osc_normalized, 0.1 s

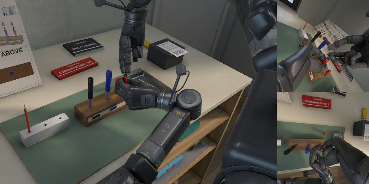R 472 -158 951, -40 50 -77, 49 -59 -64, 17, tips 15 30 124, 24 62 126, 6 62 125, -10 40 66, -21 39 60. L 478 -165 893, 85 -49 -21, -50 -87 0, 8, tips 14 -35 125, 23 -58 125, 5 -59 125, -11 -43 56, -22 -42 51. Base. Camera 136 432 1376, 35 -72 -60, -85 -51 12

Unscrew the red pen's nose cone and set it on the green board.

[-0.011, -0.012, -0.001, -0.005, -0.003, 0.305, 0.62, 0.000, 0.000, 0.000, 0.000, 0.000, 0.000, 0.000, 0.000, 0.000, 0.000, 0.000, 0.000, 0.000, 0.000, 0.000, 0.000, 0.000, 0.000, 0.000, 0.000, 0.000, 1.00, 0.000, 0.000, 0.000, 0.000, 0.000, 0.000, 0.000, 0.000, 0.000, 0.000, 0.000, 0.000, 0.000, 0.000, 0.000, 0.000, 0.000, 0.000]
